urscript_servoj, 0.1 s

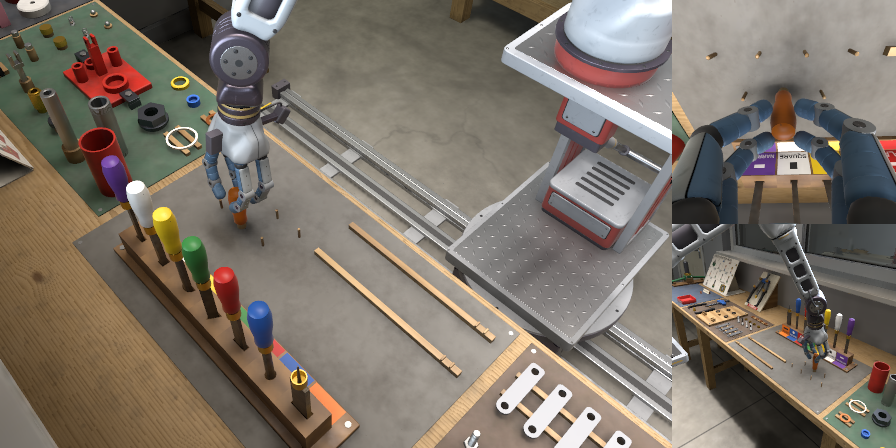R joints 28 52 99 14 21 -131, 763 -274 82, 18 0 -98, 0 100 0, 20, tips 18 -18 146, 18 18 146, -18 18 147, -18 -18 146. Torso joints 532. Camera 1086 286 786, -44 -45 -78, -72 69 0
servoj([0.4923, 0.9108, 1.7192, 0.2360, 0.3635, -2.2777])
rq_move(215)
set_thumb([0.018, -0.018, 0.146])
set_index([0.018, 0.018, 0.146])
set_middle([-0.018, 0.018, 0.147])
set_ring([-0.018, -0.018, 0.146])
set_torso([0.532])

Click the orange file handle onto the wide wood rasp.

servoj([0.4918, 0.9263, 1.7155, 0.2408, 0.3494, -2.2764])
rq_move(234)
set_thumb([0.018, -0.014, 0.146])
set_index([0.018, 0.013, 0.146])
set_middle([-0.018, 0.013, 0.147])
set_ring([-0.018, -0.014, 0.146])
